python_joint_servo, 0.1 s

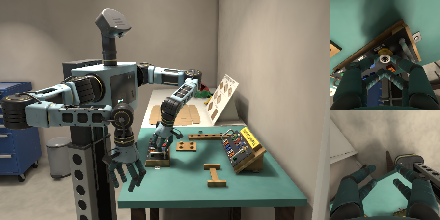R joints 104 93 -108 122 87 -86 -145, 364 -390 111, 0 0 -100, -99 11 0, 38, tips 18 -27 131, 19 27 131, -19 26 131, -19 -26 131. L joints 85 19 -103 111 -81 82 -12, 281 13 57, -31 6 -95, -20 -98 0, 19, tips 18 17 131, 19 -18 131, -19 -7 127, -19 6 127. Torso joints 721. Base. Camera 819 -1060 561, -41 87 -26, 91 42 -3
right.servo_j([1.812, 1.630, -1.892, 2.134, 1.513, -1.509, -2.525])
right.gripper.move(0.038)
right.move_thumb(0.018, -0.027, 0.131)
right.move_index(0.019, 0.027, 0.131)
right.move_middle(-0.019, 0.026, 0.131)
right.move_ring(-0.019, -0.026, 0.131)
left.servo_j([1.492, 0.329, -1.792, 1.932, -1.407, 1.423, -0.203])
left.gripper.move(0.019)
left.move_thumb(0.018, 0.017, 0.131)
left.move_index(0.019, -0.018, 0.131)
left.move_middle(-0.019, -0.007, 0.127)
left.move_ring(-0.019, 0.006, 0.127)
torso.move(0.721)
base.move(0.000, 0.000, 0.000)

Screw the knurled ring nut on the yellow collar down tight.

right.servo_j([1.815, 1.631, -1.889, 2.135, 1.516, -1.513, -2.525])
right.move_index(0.019, 0.028, 0.131)
right.move_middle(-0.019, 0.027, 0.131)
left.servo_j([1.534, 0.212, -1.824, 1.898, -1.443, 1.550, -0.729])
left.gripper.move(0.004)
left.move_thumb(0.018, 0.007, 0.127)
left.move_index(0.019, -0.001, 0.124)
left.move_middle(-0.019, -0.003, 0.125)
left.move_ring(-0.019, 0.002, 0.125)
torso.move(0.720)
